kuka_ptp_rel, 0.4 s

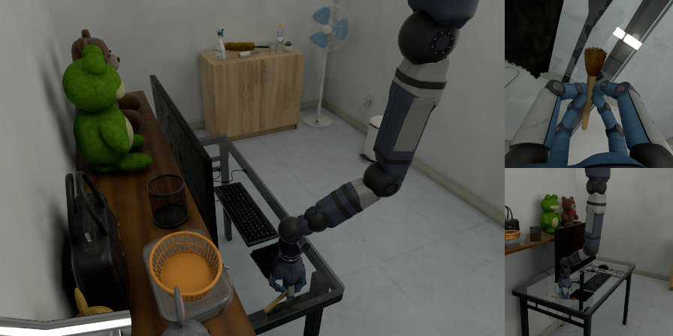R joints 28 -2 67 0 -64 -89, 215 -115 798, 0 0 -100, 49 87 0, 10, tips 0 -13 145, 13 5 143, 3 13 144, -10 -4 142. Torso joints 608. Base. Camera 693 392 1697, -48 -69 -55, -82 57 0

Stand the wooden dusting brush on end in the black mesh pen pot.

PTP_REL {A1 -0.40, A2 -1.14, A3 3.27, A4 0.33, A5 -1.16, A6 2.09}
GRIP(0.0)
